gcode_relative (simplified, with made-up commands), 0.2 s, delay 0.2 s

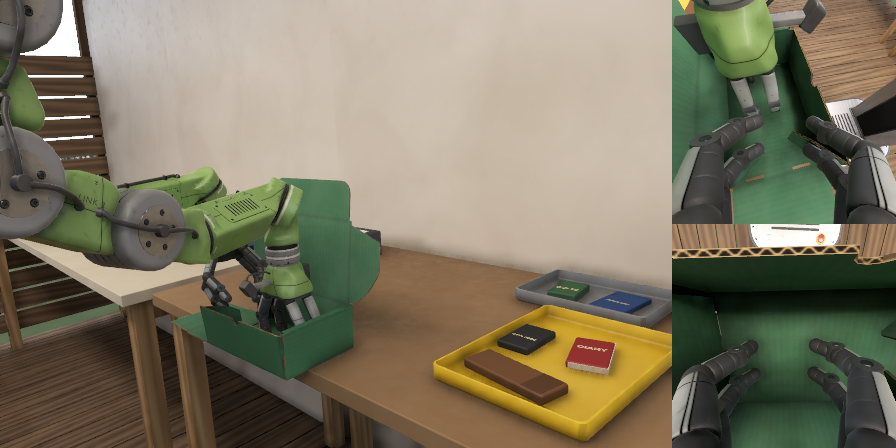R 493 -43 18, 1 0 -100, -6 100 0, 56, tips 18 -36 147, 18 36 147, -18 36 147, -18 -36 147. L 466 70 87, -11 -63 -77, -98 20 -2, 46, tips 18 32 146, 18 -31 146, -18 -31 146, -18 31 147. Base. Camera -13 -784 406, 64 75 -20, 75 -66 -7

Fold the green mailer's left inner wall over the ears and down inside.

T1 G91 G1 X0.0 Y0.0 Z0.0 A0.0 B0.0 C0.0 S58.7
T2 G91 G1 X-8.9 Y43.4 Z7.0 A0.0 B-4.5 C-2.2 S46.4
